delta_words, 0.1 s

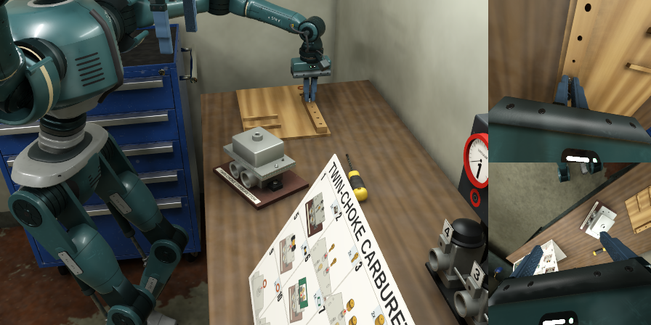R -130 263 842, 0 100 0, 26 0 96, 110. L 168 626 1333, -1 100 1, -100 -1 -10, 8. Base. Camera 674, -3 54 84, 100 5 0

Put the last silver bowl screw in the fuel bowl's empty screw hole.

R right 0 L left 2 up 35 near 4 ccw 2 close 8 B500500500
